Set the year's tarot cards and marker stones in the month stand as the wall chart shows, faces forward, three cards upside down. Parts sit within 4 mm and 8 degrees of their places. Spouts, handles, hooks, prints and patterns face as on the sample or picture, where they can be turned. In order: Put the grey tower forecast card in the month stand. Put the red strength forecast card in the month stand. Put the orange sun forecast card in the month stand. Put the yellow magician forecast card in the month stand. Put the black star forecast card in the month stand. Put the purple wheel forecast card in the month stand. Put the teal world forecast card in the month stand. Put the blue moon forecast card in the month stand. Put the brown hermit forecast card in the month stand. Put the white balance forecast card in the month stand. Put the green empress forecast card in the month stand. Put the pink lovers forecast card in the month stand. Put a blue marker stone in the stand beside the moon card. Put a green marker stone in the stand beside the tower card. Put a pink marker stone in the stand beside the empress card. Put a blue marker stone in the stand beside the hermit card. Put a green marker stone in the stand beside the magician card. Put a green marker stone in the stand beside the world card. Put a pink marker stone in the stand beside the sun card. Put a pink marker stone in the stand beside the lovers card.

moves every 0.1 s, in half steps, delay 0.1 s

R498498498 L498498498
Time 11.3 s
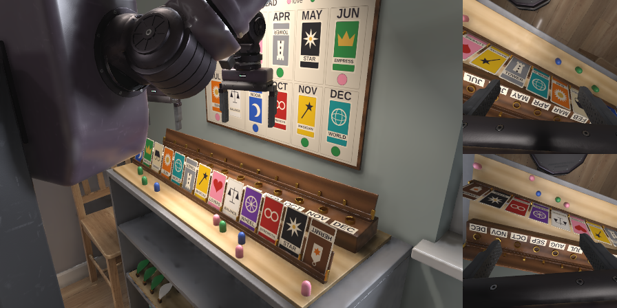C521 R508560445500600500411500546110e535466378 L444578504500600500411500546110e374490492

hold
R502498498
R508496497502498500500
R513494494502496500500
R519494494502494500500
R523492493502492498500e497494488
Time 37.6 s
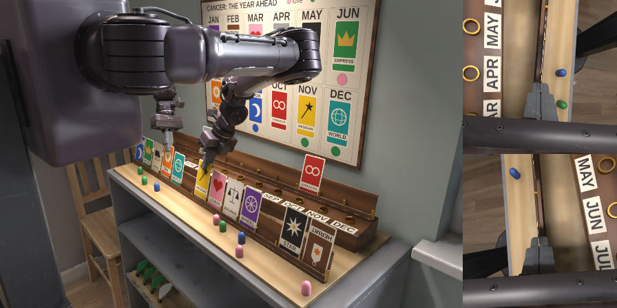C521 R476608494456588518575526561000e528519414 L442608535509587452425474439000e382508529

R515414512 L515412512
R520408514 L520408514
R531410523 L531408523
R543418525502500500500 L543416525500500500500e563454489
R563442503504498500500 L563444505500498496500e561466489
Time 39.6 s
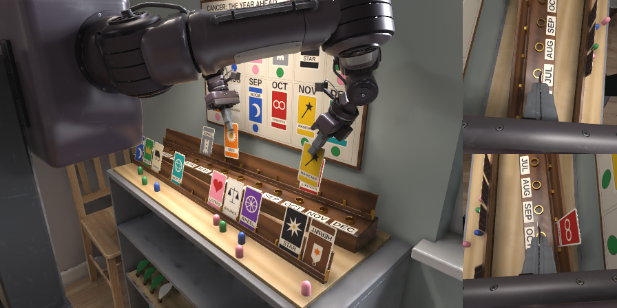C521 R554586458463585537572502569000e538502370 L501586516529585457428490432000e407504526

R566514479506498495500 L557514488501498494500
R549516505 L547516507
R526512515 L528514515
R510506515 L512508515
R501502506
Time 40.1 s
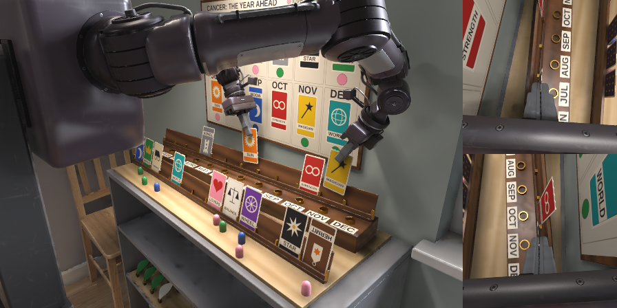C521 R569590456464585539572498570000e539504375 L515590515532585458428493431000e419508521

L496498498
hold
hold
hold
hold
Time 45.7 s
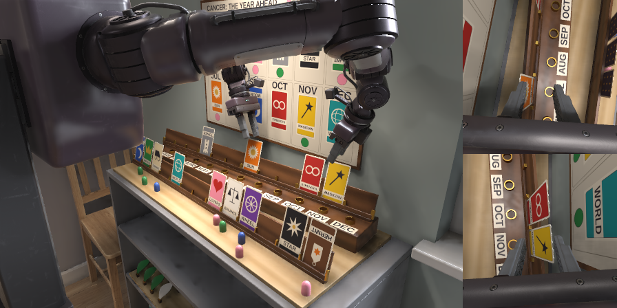C521 R566589458482589541571483568039e538503366 L515590509523590463428491431037e425505518

R447518441486504518500 L496516396495504507500
R447520443486504516500 L496520396495504507500
R445518444486504516500 L495518398495504507500
R443518444488502515500 L492518396495504507500
R443518442488502515500 L493516398494504505500
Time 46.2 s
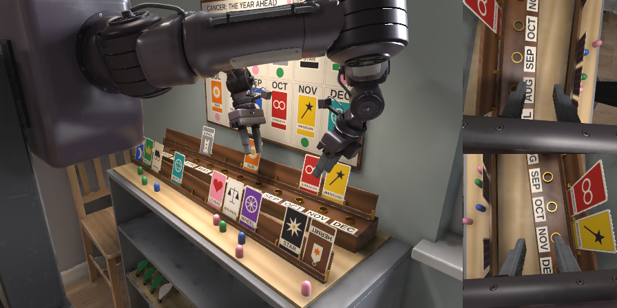C521 R552594441469590531575503566039e537504358 L515595481516590458426483435037e430509515

R445518442486504516500 L493516398492504505500
R447520443486504516500e496504486 L495518398492504505500
R448530447487502513500e497508490 L492530414496504504500
R453542453489502511500e499520490 L489540435496504502500
R464550468493502507500e502528496 L486548461
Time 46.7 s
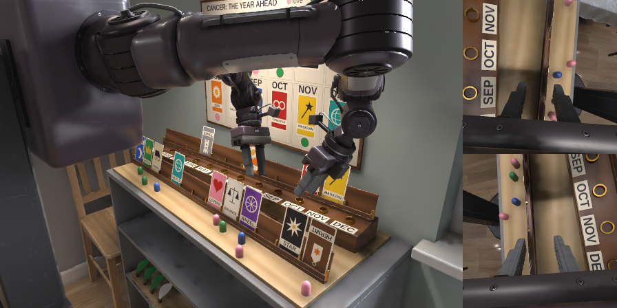C521 R538600426458588521575521562039e535507350 L514601454510588453425476438037e438515508

R478550484 L486550481500500500500
R487540493 L487540493
R492526497 L489524495
R494510497 L494512499
L496502498
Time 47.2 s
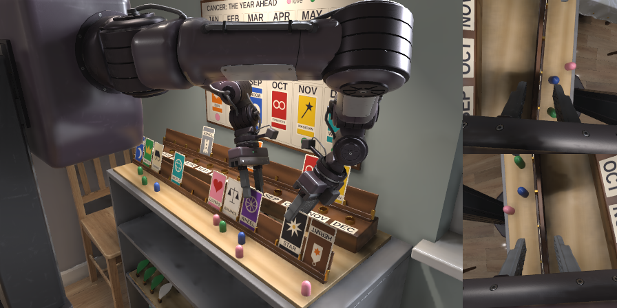C521 R533612421455587518575526561039e535512349 L511612448509588453425475439037e440522506

R498498498
hold
hold
hold
R498498502 L496498502
L498498504
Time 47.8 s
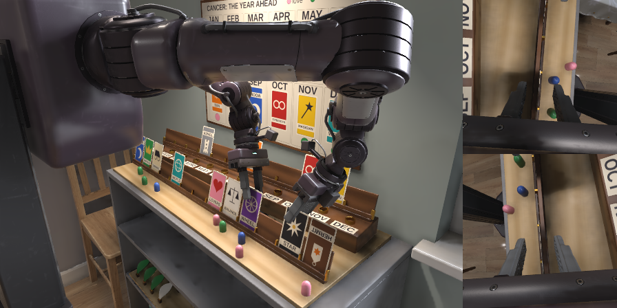C521 R533613421455587518575526561039e535512349 L511613447509588453425475439037e440522506

L498498502
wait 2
R496498500500500500461 L496498498500500500463
hold
L496498500
hold
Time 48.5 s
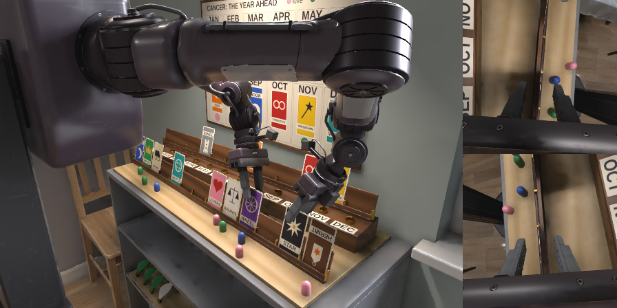C521 R533613421455587518575526561039e535512350 L512612448509588453425474439037e440522506

hold
hold
hold
hold
hold
hold
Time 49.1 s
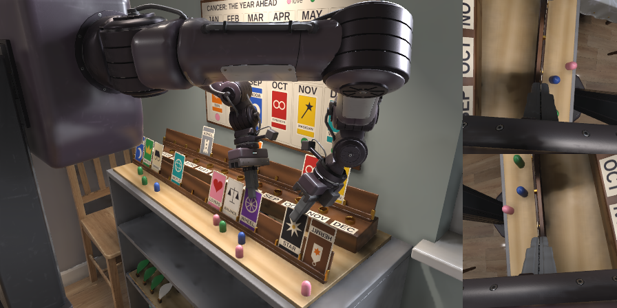C521 R533613421455587518575526561000e535512350 L512612448509588453425474439000e440522506

R498484502 L498486502
R502468504 L500470504
R507446507 L505446508
R509428511 L509428511
R512416515 L512414515
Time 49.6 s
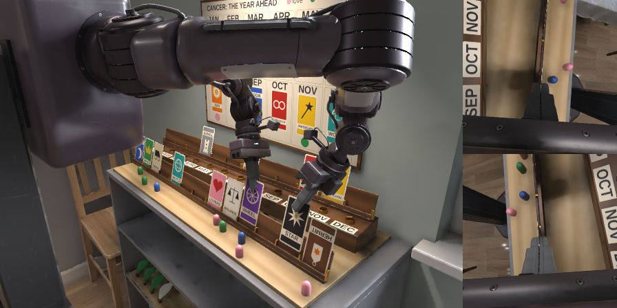C521 R535604422455587519575526561000e535510348 L513604449509588453425475439000e439519507

R514412519 L514412517
R521412526 L523412524
R526418537e511464541 L526418535
R513440559502498500500e512466557 L508438557500498498500
R494462575504498500500 L484462576
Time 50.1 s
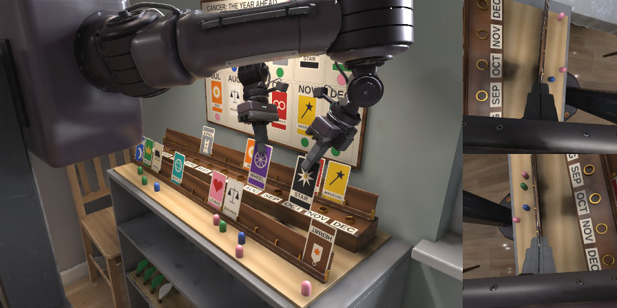C521 R541582430455587519575525561000e535503352 L519581456509588453425475439000e439506506

R478484573504498498500 L459484585500498496500
R473496563506498497500 L443496585501498494500
R470504554506498499500 L437504581501498494500
R471504549506498499500 L439506581501496494500
R473506549506498499500 L443506581
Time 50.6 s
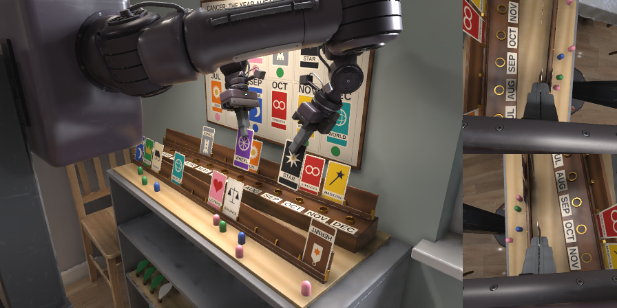C521 R535579448455587522574522564000e537501363 L507579480515587454425479437000e424502518

R475504551506500497500 L441506583500498496500
R476504553506500497500 L441506583499498494500
R472504553506498499500 L439506583501496494500
R470504554506498499500 L439504583502496496500
R472504551506498497500 L439504583502498496500
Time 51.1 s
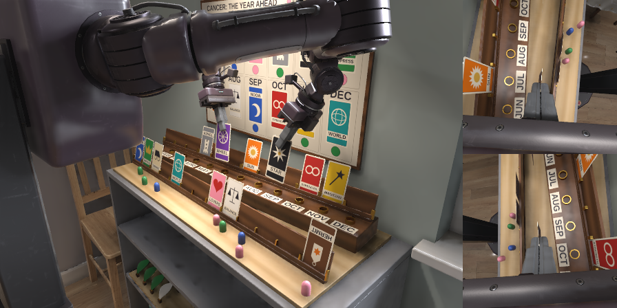C521 R529581463456586525573518566000e538503372 L491581503520587455427483434000e404503527

R473506551506498497500 L441506581501498494500
R473504551506498499500 L443506581499498494500
R473504551506498499500 L441504583500498496500
R475504551506500497500 L441504583502496496500
R473504551506500497500 L443506581501496494500
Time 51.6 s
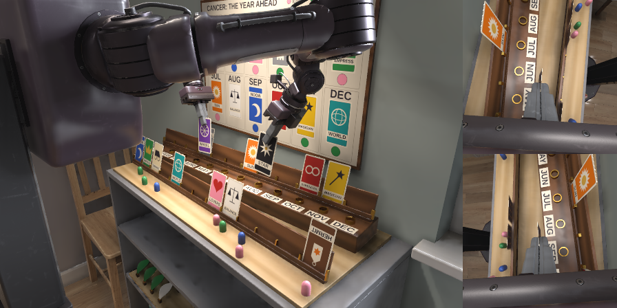C521 R522583477457585529572514568000e538505383 L475582526526586455427487433000e389503529

R473504549506498499500 L443504581501498494500
R475504547506498499500 L444502577502498496500
R477502545506498499500 L449504570502496496500
R483502532 L462504553
R490500519504500498500 L475502531
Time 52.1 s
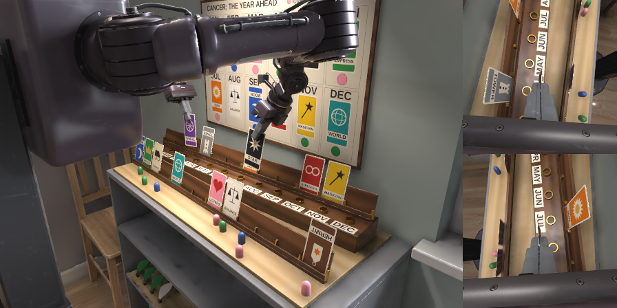C521 R515584491457584532571510570000e536507393 L460584547532584457429491430000e381503529

R495500507 L489498511500500500500
hold
hold
hold
hold
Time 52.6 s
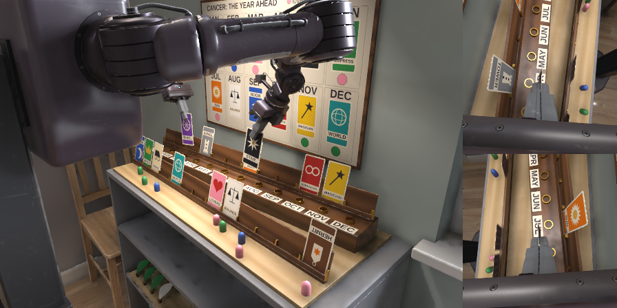C521 R514584493458584533571508570000e536507395 L458584550532584457429491430000e382502529

hold
R500498496 L499498494
R501498492 L501498492
L501498492
R501500494
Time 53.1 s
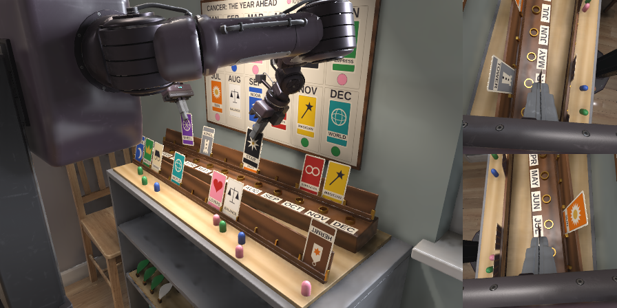C521 R514584493458584533571508570000e536507395 L458584550532584457429491430000e381502529

hold
hold
B500501500
B500506500
B500516500
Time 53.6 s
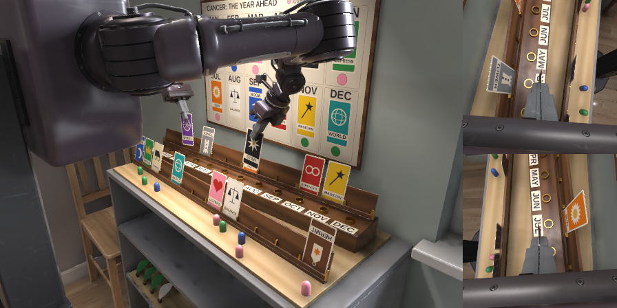C521 R515585493458584533571508570000e536507395 L458584550532584457429491430000e381502529

B500528499
B499538499
B499545499
B499551500
B499554500
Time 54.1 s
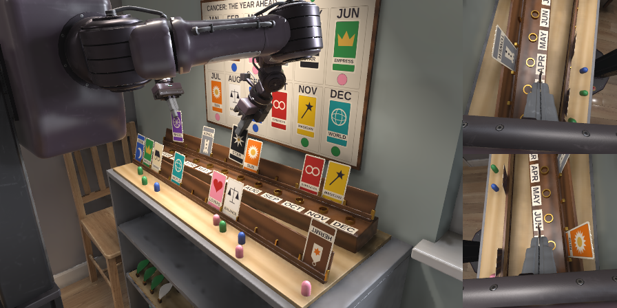C521 R501585506458584533571508570000e525507406 L445584563532584457429491430000e370503540

R502498496 B499554499
B499551498
B499547499
B499540499
B500533500
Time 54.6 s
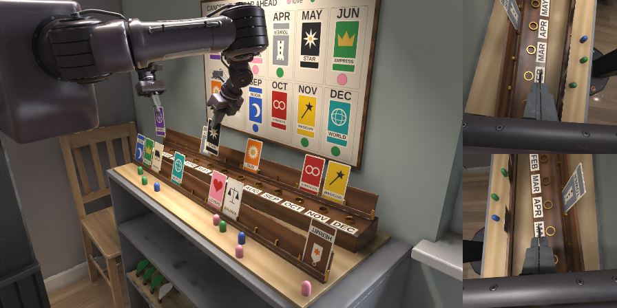C521 R481584526458584533572508569000e504507426 L426584583532584456428491431000e350502560

B500523500
B500512500
hold
hold
hold
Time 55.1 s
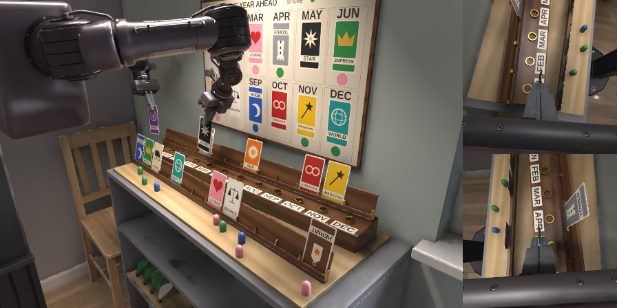C521 R476584531458584533572508569000e497507433 L420584589532584456428491431000e343502568

hold
hold
hold
hold
hold
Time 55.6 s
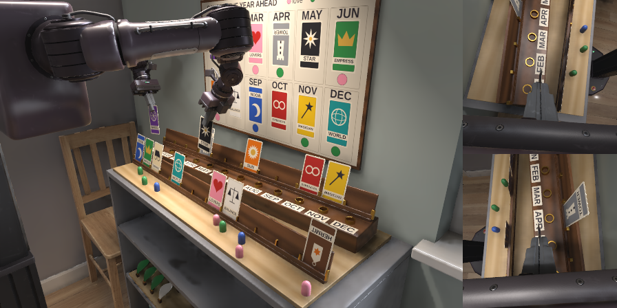C521 R476584531458584533572508569000e497507433 L420584589532584456428491431000e343502568

hold
R510502503 L512500503
R522508514 L522506516
R537514528 L537514528
R546520537 L546520537
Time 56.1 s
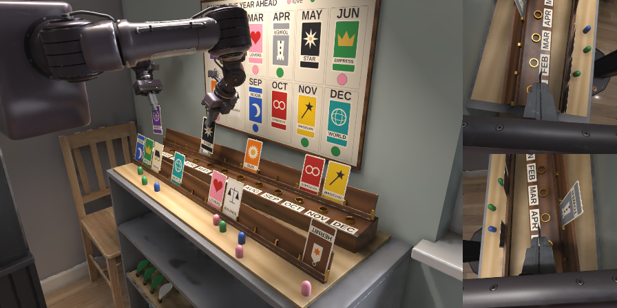C521 R479586534458584533572508569000e496508436 L423585591532584456428491431000e347503568

R544520535 L544520535
R533516527 L535516526502500500500
R520508514 L522508514
R509504505 L509502505
R504500500 L502498498
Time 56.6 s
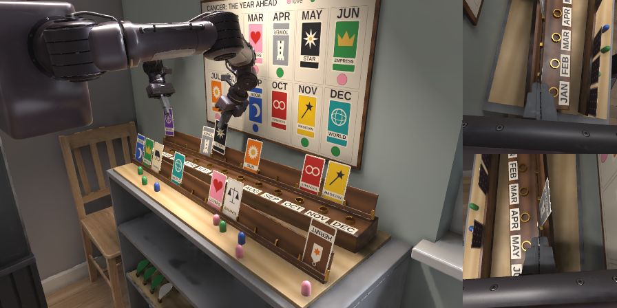C521 R489590542458584533571509569000e491509447 L433590600531584456428491431000e367507566

hold
hold
hold
R500500496
hold
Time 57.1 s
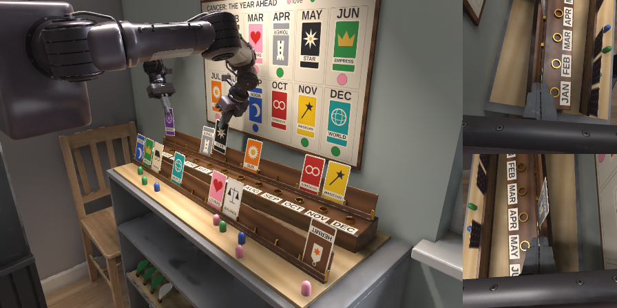C521 R489590543458584533572508569000e491510449 L434590601531584457428491431000e369507565

R497500494 L495498492
hold
hold
hold
R500504496500500502500 L499504494
R498510498 L499510494
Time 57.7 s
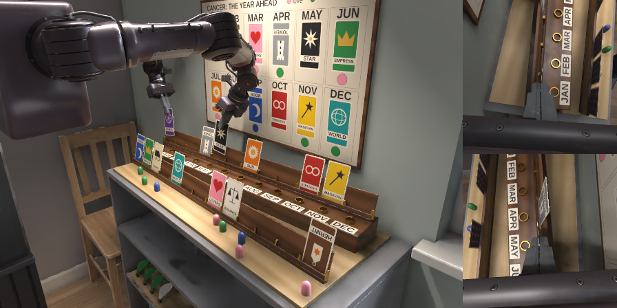C521 R489591542458584533572508569000e491510448 L433590600532584457428491431000e368507566

R498512498 L497512494
R498510496 L498510496
R499510492 L496510496
R501510490 L493510495
R497514492498500496500 L495512491504500504500
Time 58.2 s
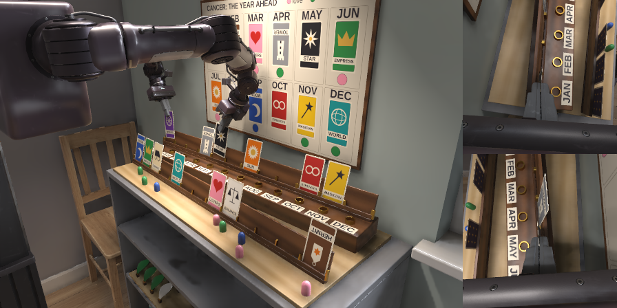C521 R489594543457584533571509569000e490512449 L433594601531584457428491431000e369509565

R492516497493500493500 L498516486509500507500
R486518500491500491500 L502518484511500509500
R486518502489498489500 L502516482509502509500
R488514501491498493500 L502514484507502507500
R492510499495500494500 L501510488507500505500
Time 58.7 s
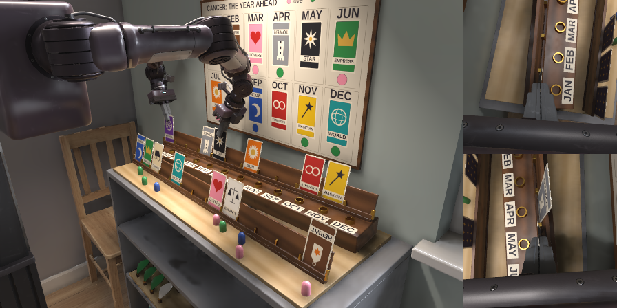C521 R487599543463589527572509569000e488512454 L433598598526589462428491431000e368509566

R495506494 L499504490
hold
hold
L497498494
hold
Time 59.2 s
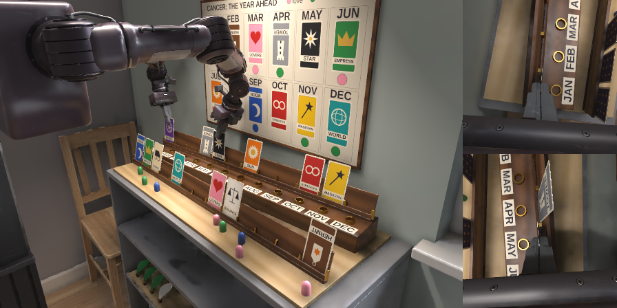C521 R486600543465590526572508569000e487512455 L434600597524591465429492431000e367509566

hold
hold
R495498494
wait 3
R498498496500500502537 L497498494500500500536
hold
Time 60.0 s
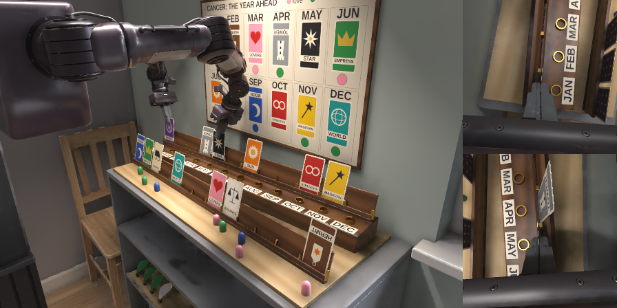C521 R486600543465590526572508569000e487512455 L434600597524590465429492431000e367509566

R497498494
hold
hold
R500496496
R499488494 L499488494
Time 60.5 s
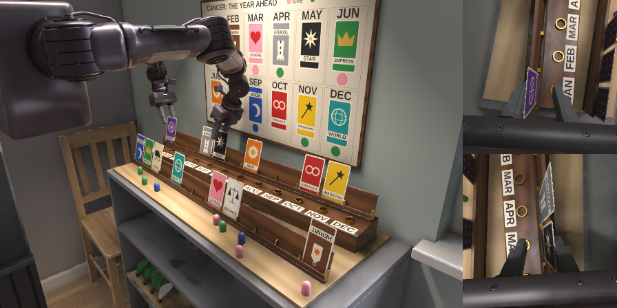C521 R486600543464590526572509569037e487512455 L434600597524590465429492431036e367509566

R499476494 L497474494
R497456494 L497454494500500500500
R491446491 L491446489
R463468472496502504500 L469468473496502504500
R435498455493504509500 L447498458493506509500
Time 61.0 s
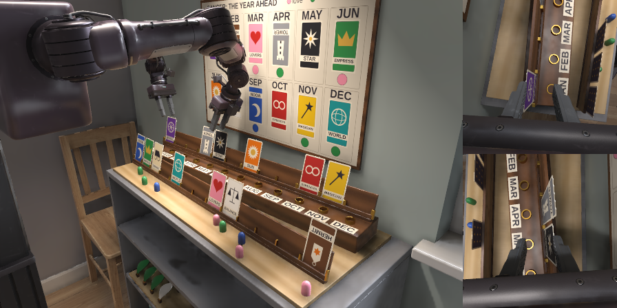C521 R484591542464590526572509569037e488507453 L432591596523590464428491431036e365504566

R420518447491506509500 L438518451491506509500
R415526445491508509500 L438524451491506509500
R416530447491506511500 L438528451491506511500
R420532449491506511500 L440530452491506511500
R432540453493504507500 L445540456493506509500
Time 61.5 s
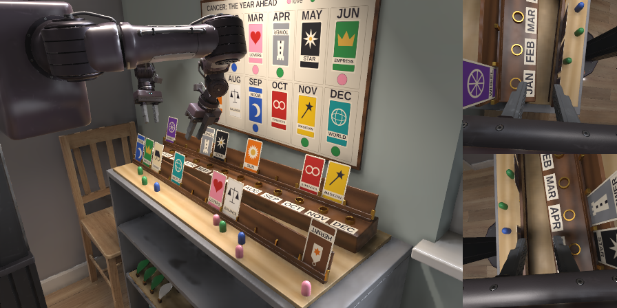C521 R462597529457588520574521563037e494511442 L416597584513589456426479436036e353504568

R448546464494502505500 L453548461494504505500
R465552476 L467552473496502502500
R480550484 L482550484
R491538489 L491540489
R497526492 L495524492
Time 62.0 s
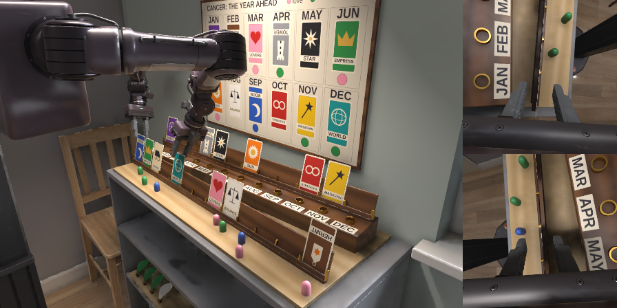C521 R451610522455588518575526561037e495520440 L407610577509587452425474439036e348509569

R497512494 L497508494
hold
L498498496
hold
hold
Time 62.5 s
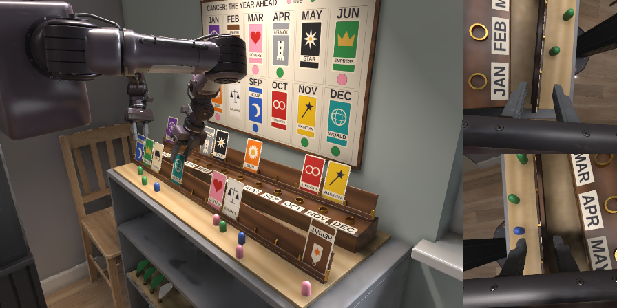C521 R451613521455588518575526561037e494522440 L406613577509587452425474439036e348511569

hold
R502498498 L502498498
R504498498
R502498498
hold
hold
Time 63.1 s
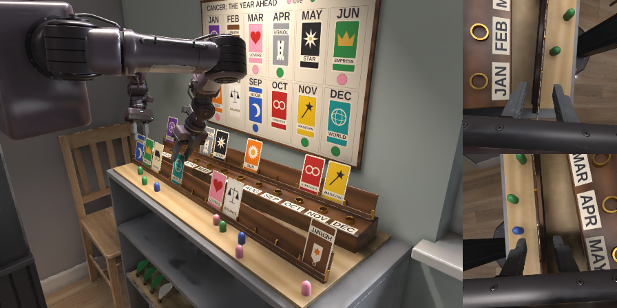C521 R452613521455588518575526561037e494521440 L407613577509587452425474439036e348511569

R500498496500502500463 L500498496500500500464
hold
hold
hold
hold
hold
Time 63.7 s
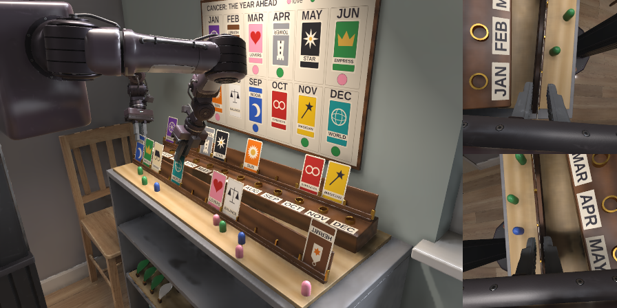C521 R452612521455588518575526560003e494522440 L407613577509587452425474439012e348511569

hold
hold
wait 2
R502486500 L502484500
R504470502 L504466502
R509444505 L509444505
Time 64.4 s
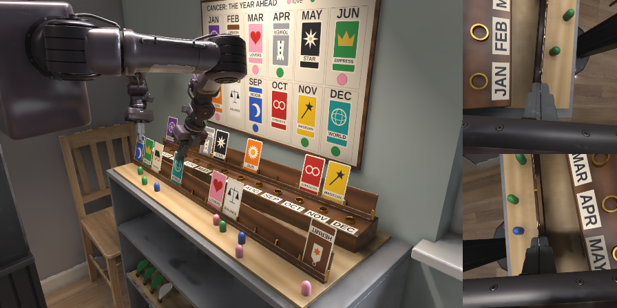C521 R452611521455588518575526560000e494521440 L407612577509587452425474439000e348510569

R513426509 L513424509
R515414512 L515412510
R518410514 L519410512
R528410521 L528412521e551454488
R541418524502498500500 L543416523502500500500e568448482
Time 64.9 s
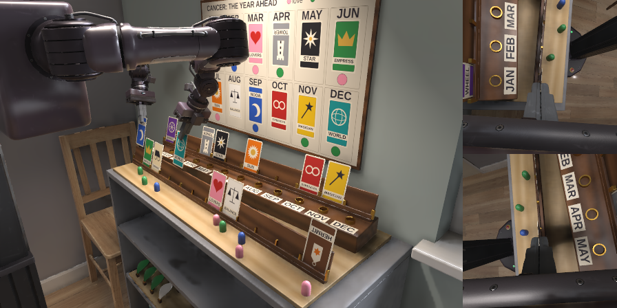C521 R456592525455588518575526560000e495511439 L410592581509587452425474439000e349501568

R561444503508498497500 L562440499504498496500e551462484
R578472475513496494500 L577470465503496492500e525490493
R579494453515496492500 L580494437503496490500e506516503
R572504446515496492500 L580504425503496488500e501536510
R568510444515496492500 L578510425502494486500e505536508
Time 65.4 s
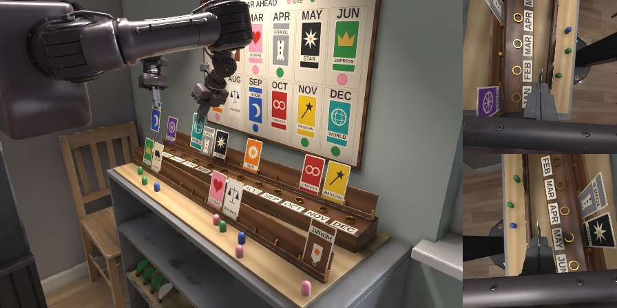C521 R473579524458587525575518564000e497504431 L428579578514588454425479437000e357494566

R568512446515498492500 L579512429502494486500
R568512446515498492500 L579512429504494485500
R569512448515496490500 L578512427504494485500
R565512449513496491500 L575512429502496486500
R559508453513498492500 L567510436503496488500
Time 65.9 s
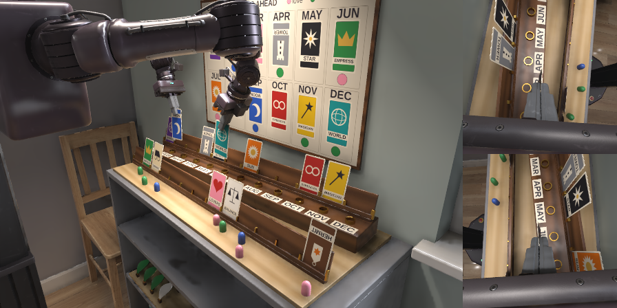C521 R492583510464586536573502568000e499506411 L450582558527587458427491433000e359502567

R544506463509498495500 L551506452501496490500
R528504477506498495500 L531502468501498492500
R511500491 L511502487
L500500498
hold
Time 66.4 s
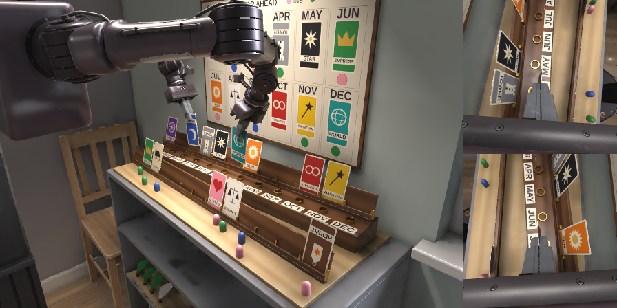C521 R504584501467584542572494569000e499507402 L463584547535585460428497431000e364506567

hold
hold
hold
R496500498 L496498498
R494498501 L494500501
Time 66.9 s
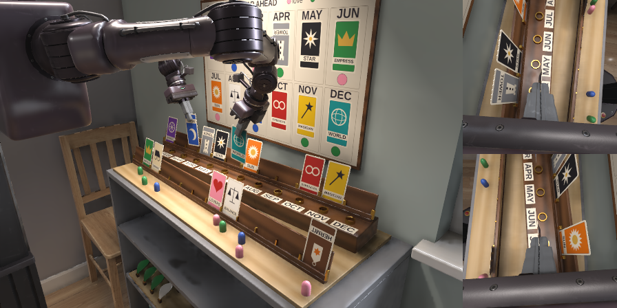C521 R503584501467585542572494569000e499507402 L463584547535585460428498431000e364506567

R494498501
hold
hold
hold
B500498500
B500493500
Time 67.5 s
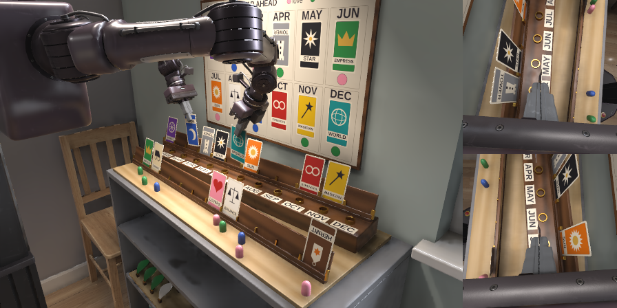C521 R503584502467585542572494569000e499507403 L463585547535585460428498431000e364506567

R498498498502500500500 B500485500
B499476500
B499468500
B499461500
B499456500
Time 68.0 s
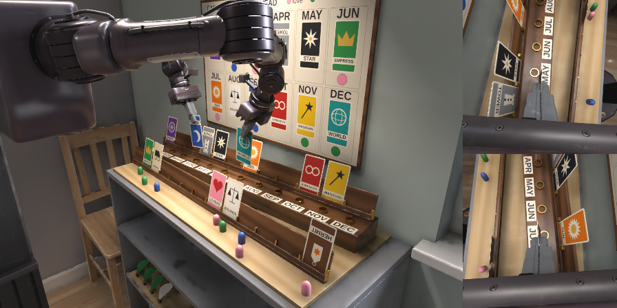C521 R509584495467585542572493569000e505508395 L468585541535585460428498431000e370506559

R500500496 B498451500
B498446501
B499443501
B499441500
B498440499
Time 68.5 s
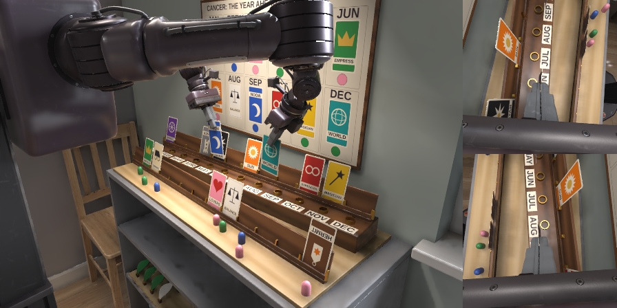C521 R528584474467584542572493569000e524508375 L487585520535585460428498431000e389506539

B498439500
B498441500
B498443500
B498447500
B499451501
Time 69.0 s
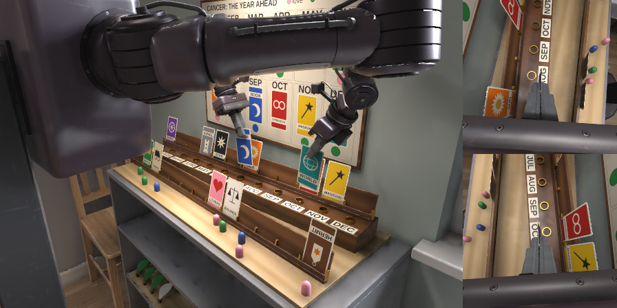C521 R551585449467584543572493569000e546508350 L510585495535585460428498431000e411506515

L494498503 B499456500
B499462500
B499469500
B500476500
B500483500
